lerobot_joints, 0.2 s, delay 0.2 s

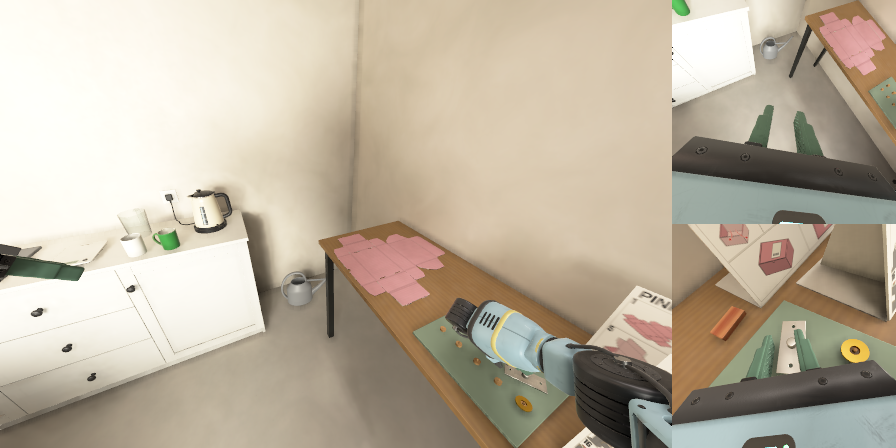R joints 74 29 -94 44 -138 100 134, 498 -500 853, -27 -79 -55, -95 32 0, 29. L joints 117 96 -74 128 -85 77 21, 374 414 1253, 66 -16 -73, -23 -97 1, 30. Torso joints 509. Base. Camera 117 2 1464, 89 2 -45, 2 -100 0
{"right_j1.pos": 73.5, "right_j2.pos": 29.0, "right_j3.pos": -93.9, "right_j4.pos": 44.2, "right_j5.pos": -137.9, "right_j6.pos": 99.8, "right_j7.pos": 133.6, "right_grip.pos": 26, "left_j1.pos": 117.3, "left_j2.pos": 96.2, "left_j3.pos": -74.1, "left_j4.pos": 128.2, "left_j5.pos": -85.2, "left_j6.pos": 76.5, "left_j7.pos": 21.3, "left_grip.pos": 27, "t1.pos": 508.7, "forward.pos": 0.0, "left.pos": 0.0, "turn_left.pos": 0.0}

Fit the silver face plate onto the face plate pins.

{"right_j1.pos": 73.5, "right_j2.pos": 29.4, "right_j3.pos": -93.9, "right_j4.pos": 44.4, "right_j5.pos": -137.8, "right_j6.pos": 99.4, "right_j7.pos": 133.4, "right_grip.pos": 26, "left_j1.pos": 117.2, "left_j2.pos": 96.2, "left_j3.pos": -74.2, "left_j4.pos": 128.2, "left_j5.pos": -85.2, "left_j6.pos": 76.5, "left_j7.pos": 21.2, "left_grip.pos": 27, "t1.pos": 508.8, "forward.pos": 0.0, "left.pos": -0.1, "turn_left.pos": 0.0}
